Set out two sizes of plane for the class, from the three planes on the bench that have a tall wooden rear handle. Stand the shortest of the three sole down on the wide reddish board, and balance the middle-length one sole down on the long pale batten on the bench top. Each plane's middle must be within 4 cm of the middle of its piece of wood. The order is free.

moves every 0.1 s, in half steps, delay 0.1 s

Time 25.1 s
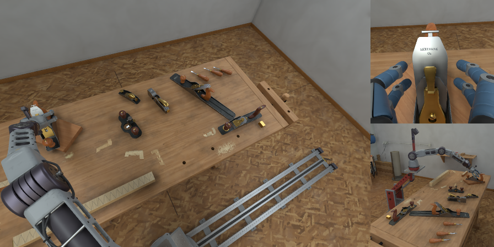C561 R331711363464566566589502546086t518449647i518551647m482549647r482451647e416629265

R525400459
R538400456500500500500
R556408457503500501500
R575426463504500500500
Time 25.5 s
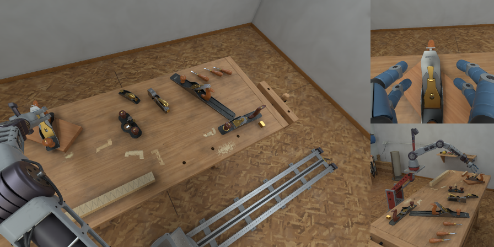C561 R337692355464565566589502546086t518449647i518551647m482549647r482451647e420606260

R588448469504500500500
R594470475505500502500
R597484481505500502500
R594494484505500502500
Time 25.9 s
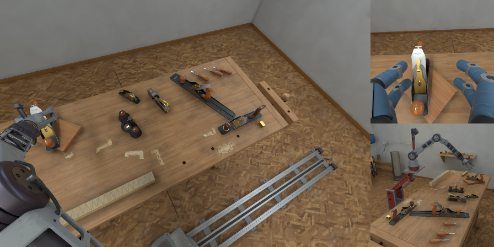C561 R355682349463562569589501546086t518449647i518551647m482549647r482451647e430585254

R598498487505500502500
R607502487505500502500
R616504486504500503500
R619506484504500503500
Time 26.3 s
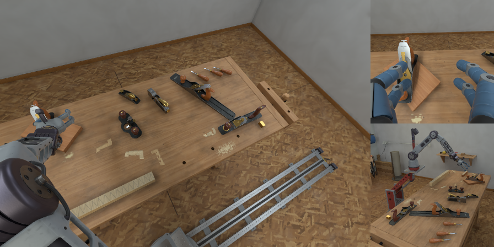C561 R375681346462559571588501547086t518449647i518551647m482549647r482451647e440575253

R618506485503500501500
R618508485
R619508487502500499500
R619510487503500501500
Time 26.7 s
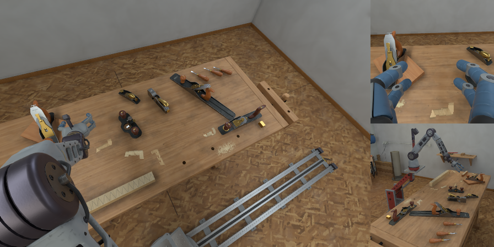C561 R399683343461558572588501547086t518449647i518551647m482549647r482451647e452568254

R619510487
R619510487
R618510485
R618510485
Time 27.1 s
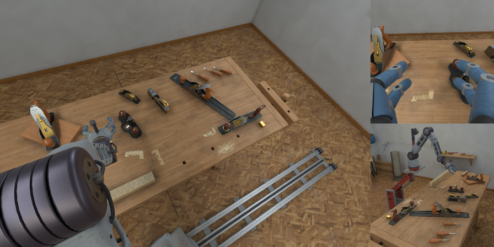C561 R423684340461556573588501547086t518449647i518551647m482549647r482451647e464564255

R619510487
R619512487
R619512487
R618512485
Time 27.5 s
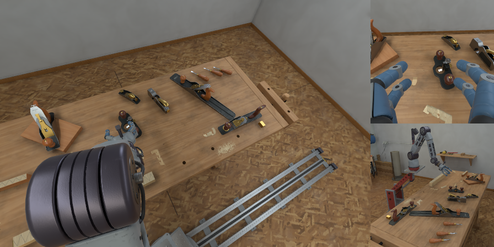C561 R446686337461556573588501547086t518449647i518551647m482549647r482451647e477562258

R619512487
R619512487
R619512487499502498500
R618510485
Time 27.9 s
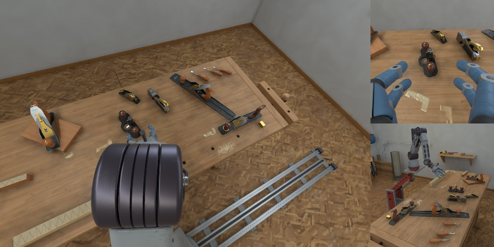C561 R470689334461556573588501547086t518449647i518551647m482549647r482451647e492562260

R618512485
R619512484
R619512487
R619510487
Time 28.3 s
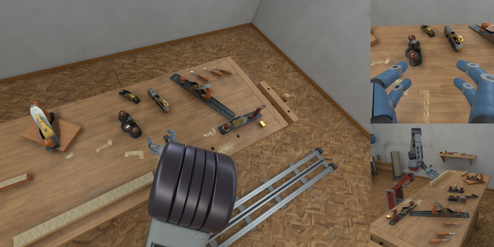C561 R494691330462557573589500546086t518449647i518551647m482549647r482451647e509564260

R619510487
R618512485
R619512487
R619512487499500498500
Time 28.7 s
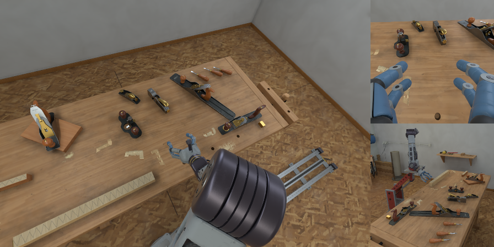C561 R517693327461557573589500546086t518449647i518551647m482549647r482451647e526566258

R611510486
R602510487
R584506490
R565506494
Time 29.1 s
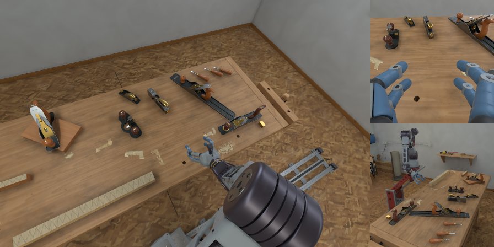C561 R539695325462557573588500547086t518449647i518551647m482549647r482451647e540570253

R539502497
hold
hold
hold
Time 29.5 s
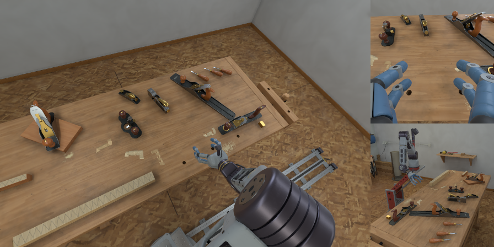C561 R546696324462557573588500547086t518449647i518551647m482549647r482451647e545572251

B499497500
B498491500
B497481500
R500502500 B495471500
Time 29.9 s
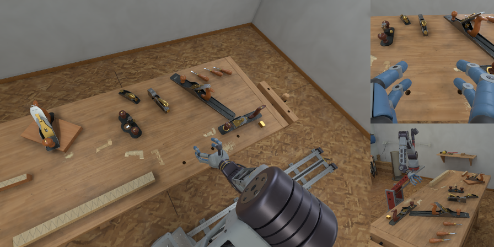C561 R548696325462557573589500546086t518449647i518551647m482549647r482451647e546572252

B492462500
B491453499
B490446499
B489439500
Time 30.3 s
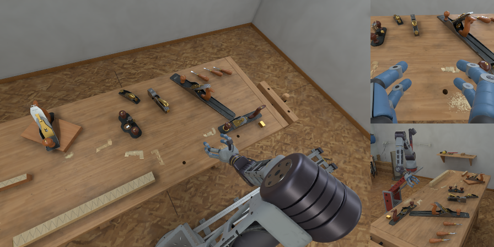C561 R562696332462557573589500546086t518449647i518551647m482549647r482451647e559572259

B488434500
B487430500
B486428499
B486427499
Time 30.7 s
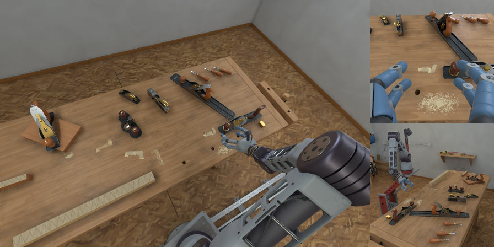C561 R583696343462557573589500546086t518449647i518551647m482549647r482451647e583572271

B487426499
B487428500
B487430500
B488435500
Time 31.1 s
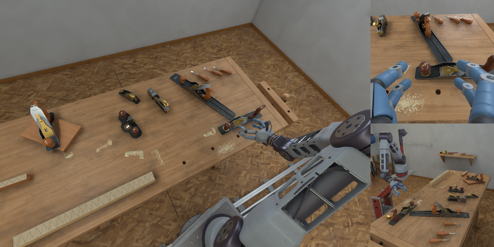C561 R613696359462557573589500546086t518449647i518551647m482549647r482451647e609572285

B489440499
B490447499
B491454500
B493462500
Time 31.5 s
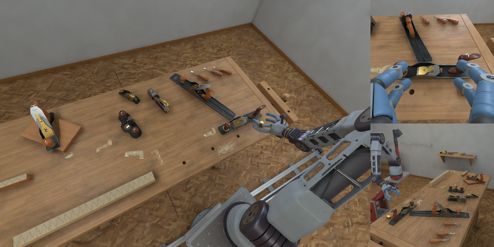C561 R635696369462557573589500546086t518449647i518551647m482549647r482451647e632572296

B495471500
B497481500
B498491500
hold
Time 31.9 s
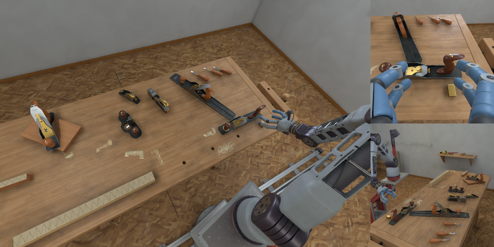C561 R644696375462557573589500546086t518449647i518551647m482549647r482451647e643572302

hold
hold
hold
R505516513504500503500
R510534526510500506500
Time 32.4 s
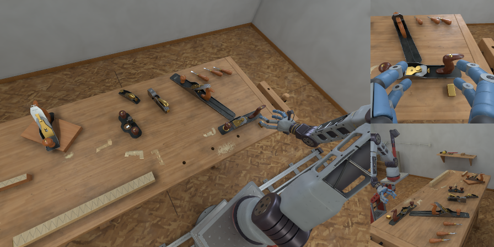C561 R644696374462557573589500546086t518449647i518551647m482549647r482451647e643572302

R516556546517500509500
R519566556522500511500
R520578569523500512500
R514582575522500511500
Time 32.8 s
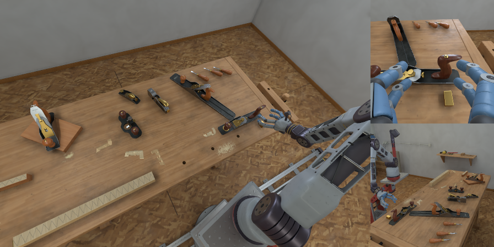C561 R647705383459548578589500546086t518449647i518551647m482549647r482451647e651585310

R498580583518502508500
R481570586512502505500
R469558581506502503500
R467544573
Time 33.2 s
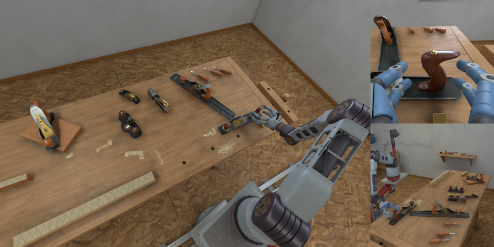C561 R648719396457536583589500546086t518449647i518551647m482549647r482451647e655608323

R471534555
R478522539
R490512519
hold
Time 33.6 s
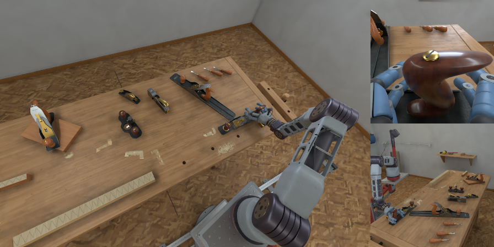C561 R642728410457534583589501546086t518449647i518551647m482549647r482451647e650617330

hold
hold
hold
Rt500522500i500483500m500484500r500517500
Rt500522502i500484501m500488502r500514501
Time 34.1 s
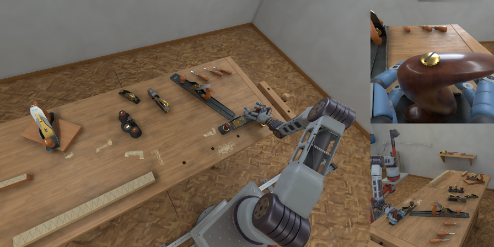C561 R641728411457534584589500546086t518449647i518551647m482549647r482451647e649618331

Rt500531496i500485501m500482499r500514501
Rt500533487i500487500m500483497r500512500
Rt500532485i500487500m500483497r500512500
Rt500529481i500487499m500483496r500512500
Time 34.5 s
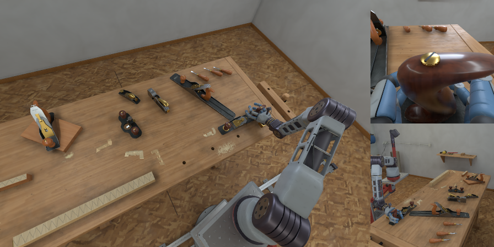C561 R641728411457534584589500546027t518489641i518532648m482528646r482469648e649618331

Rt500522483i500488499m500484494r500512499
Rt500519485m500484494r500511499
Rt500515487m500485493
Rt500514489m500486492
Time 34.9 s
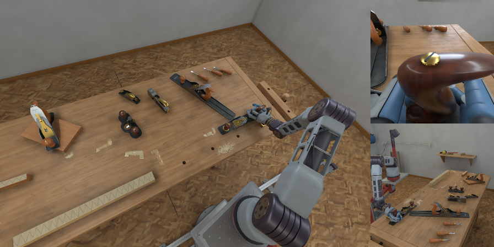C561 R642728411457534584589500546000t518518620i518519647m482509640r482482647e649618331

Rt500509488m500486492
Rm500487491
Rt500503493m500488490
Rt500501495m500488490
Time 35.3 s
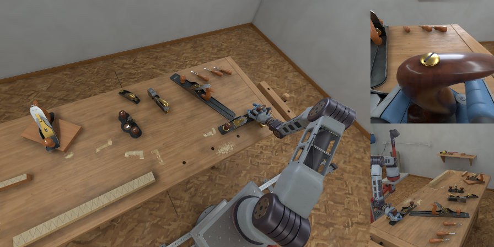C561 R642728411457534584589500546000t518527612i518522647m482495631r482485647e649618331

Rm500489489
R499500498499500503500t500500496m500489489
R498500497497500504500t500500496m500489489
R498498497496500505500t500501495m500490489
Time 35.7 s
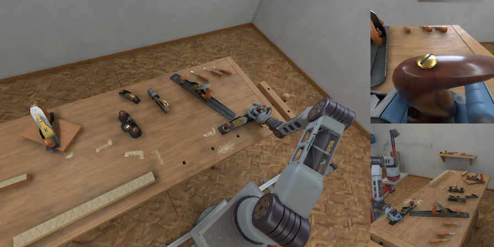C561 R642728412456534583589500546000t518526610i518521647m482488624r482485647e649618331

R498498497495502507500t500502493m500491488
R498496497492502511500
R498494497492502514500t500504489m500491488
R498492497491502517500t500505488m500492488
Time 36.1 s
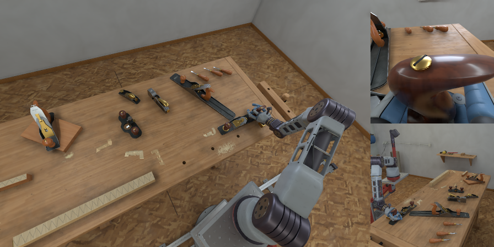C561 R641728411454534582588505547000t518526604i518519647m482485617r482485647e650619331

R497488499491502517500t500506486
R499484498491502517500t500506485m500492488
R500480500489502517500t500506487m500492488
R500472500489500517500t500506490m500492489
